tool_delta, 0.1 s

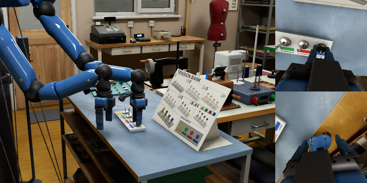R -139 550 1342, 0 100 0, -28 0 -96, 94. L 5 611 1516, 0 100 0, 35 0 -94, 29. Base. Camera 652, 0 29 96, 100 -1 0

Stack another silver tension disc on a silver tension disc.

R500500500 L499500504500500500511 B500500500
